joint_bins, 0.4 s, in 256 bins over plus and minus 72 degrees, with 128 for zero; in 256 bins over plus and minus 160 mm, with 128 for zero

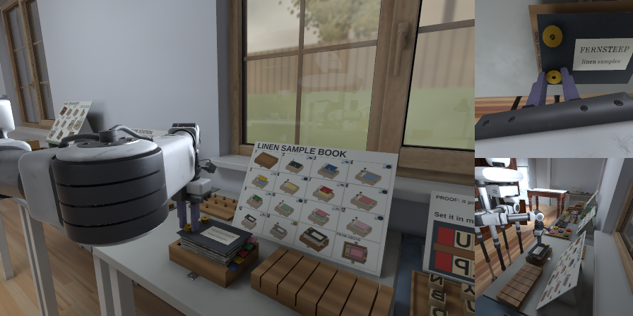R joints 82 92 -89 129 -88 90 -149, 593 -111 93, 0 0 -100, 28 -96 0, 25. Torso joints 603. Base. Camera 222 -593 392, 74 64 -21, 65 -76 -1

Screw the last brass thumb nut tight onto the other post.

128 128 128 128 128 128 178 30 129 128 128 128
